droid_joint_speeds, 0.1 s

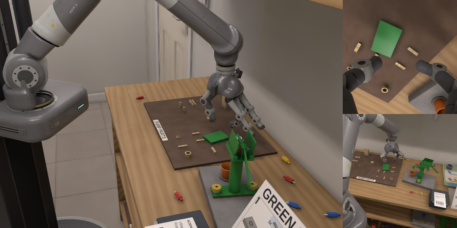R joints -38 38 -18 92 2 60 16, 605 261 104, 1 6 -100, 94 -35 -1, 55, tips 0 -42 170, 30 123 158, 0 36 168, -30 123 157. Torso joints 739. Camera 818 -793 675, -31 83 -46, 94 35 0

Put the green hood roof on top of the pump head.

[-0.27, 0.22, -0.11, -0.08, 0.10, -0.07, 0.70, 0.61, 0.000, 0.015, -0.027, 0.000, 0.011, -0.003, 0.000, 0.000, 0.000, 0.000, 0.000, 0.000, 0.000]
